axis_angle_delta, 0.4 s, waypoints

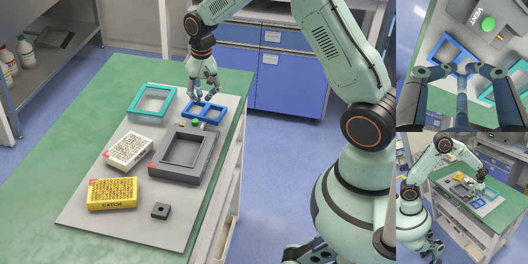R 443 -221 93, 0 0 -100, 100 4 0, 16, tips 0 -18 144, 13 8 144, -13 8 144. Base. Camera 137 881 901, 21 -74 -64, -96 -27 -1

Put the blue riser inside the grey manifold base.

position: 0.1 -2.1 -2.9; rotation: -0.04 0.00 -1.00 10.1; gripper: 2.9; thumb: 0.0 -0.5 0.2; index: 0.6 0.4 0.3; middle: -0.6 0.4 0.3
base: 0.0 0.0 0.0
